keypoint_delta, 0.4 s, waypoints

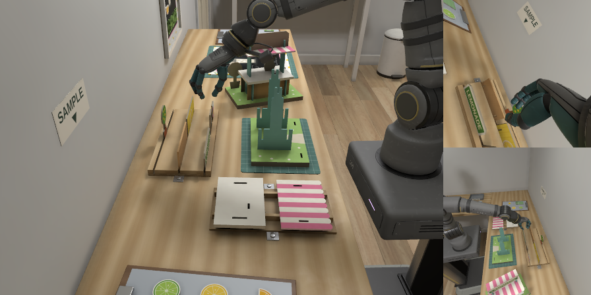R -37 398 846, -14 98 12, -94 -10 -33, 19, tips 13 24 104, 18 55 105, 4 55 105. Base. Camera 1385, -1 55 84, 100 1 0

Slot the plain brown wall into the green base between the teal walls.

R412579471543499479529507510t500500500i500500500m500500500 B500500500
